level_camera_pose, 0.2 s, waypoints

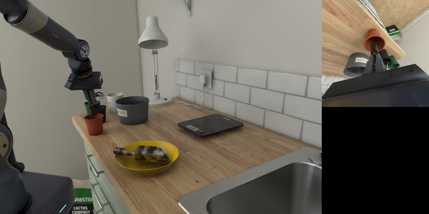R -278 240 933, 1 90 43, -100 1 1, 6. Camera 377, -1 28 96, 100 5 0
R431560483501590543400501501006

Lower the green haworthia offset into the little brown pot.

R430566483501590543400501501006
